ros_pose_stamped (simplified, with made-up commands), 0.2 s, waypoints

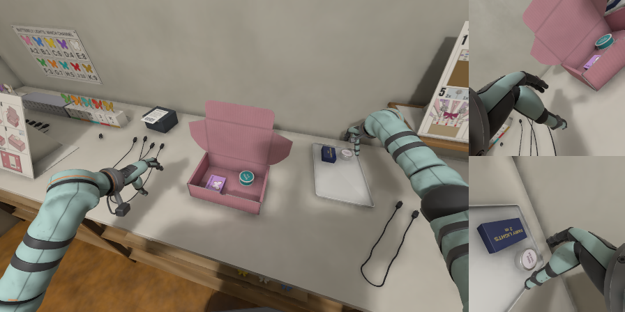R 658 -527 896, -3 -24 -97, 100 -7 -1, 81, tips 13 -8 104, 18 86 105, 3 86 105. L 496 210 940, 29 -14 -95, -86 40 -33, 70, tips 12 2 105, 17 -81 105, 4 -80 105. Base. Camera 148 -7 1369, 71 -6 -70, -7 -100 1
right_pose: {position: {x: 0.6575, y: -0.5272, z: 0.8958}, orientation: {x: 0.726, y: 0.676, z: -0.093, w: 0.081}}
right_gripper: {position: 0.0806}
right_thumb: {thumb_x: 0.0130, thumb_y: -0.0077, thumb_z: 0.1041}
right_index: {index_x: 0.0176, index_y: 0.0859, index_z: 0.1053}
right_middle: {middle_x: 0.0030, middle_y: 0.0858, middle_z: 0.1053}
left_pose: {position: {x: 0.4961, y: 0.2098, z: 0.9396}, orientation: {x: -0.531, y: 0.831, z: -0.140, w: 0.088}}
left_gripper: {position: 0.0702}
left_thumb: {thumb_x: 0.0123, thumb_y: 0.0023, thumb_z: 0.1047}
left_index: {index_x: 0.0174, index_y: -0.0805, index_z: 0.1054}
left_middle: {middle_x: 0.0035, middle_y: -0.0804, middle_z: 0.1051}
base: {forward: 0.0000, left: 0.0000, turn_left: 0.000}

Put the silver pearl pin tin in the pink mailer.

right_pose: {position: {x: 0.6619, y: -0.5325, z: 0.8944}, orientation: {x: 0.732, y: 0.669, z: -0.096, w: 0.088}}
right_gripper: {position: 0.0803}
right_thumb: {thumb_x: 0.0131, thumb_y: -0.0078, thumb_z: 0.1044}
right_middle: {middle_x: 0.0030, middle_y: 0.0859, middle_z: 0.1053}
left_pose: {position: {x: 0.4958, y: 0.2100, z: 0.9396}, orientation: {x: -0.531, y: 0.831, z: -0.140, w: 0.088}}
left_thumb: {thumb_x: 0.0124, thumb_y: 0.0022, thumb_z: 0.1047}
left_index: {index_x: 0.0174, index_y: -0.0807, index_z: 0.1053}
left_middle: {middle_x: 0.0035, middle_y: -0.0806, middle_z: 0.1051}
